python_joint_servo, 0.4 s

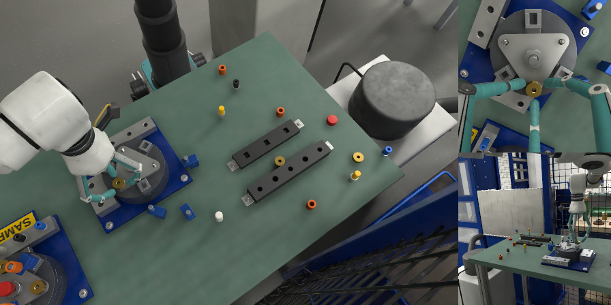R joints 82 48 -98 69 -91 75 -163, 609 -312 89, 0 0 -100, 100 9 0, 32, tips 0 -22 199, 19 11 199, -19 11 199. Torso joints 483. Base. Camera 918 -209 742, -36 19 -91, 48 88 -1
arm.servo_j([1.424, 0.832, -1.704, 1.203, -1.584, 1.307, -2.847])
arm.gripper.move(0.032)
arm.move_thumb(0.000, -0.022, 0.199)
arm.move_index(0.019, 0.011, 0.199)
arm.move_middle(-0.019, 0.011, 0.199)
torso.move(0.483)
base.move(0.000, 0.000, 0.000)

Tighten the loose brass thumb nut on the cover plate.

arm.servo_j([1.421, 0.833, -1.705, 1.204, -1.585, 1.305, -2.848])
arm.gripper.move(0.011)
arm.move_thumb(0.000, -0.014, 0.198)
arm.move_index(0.010, 0.006, 0.197)
arm.move_middle(-0.009, 0.005, 0.197)
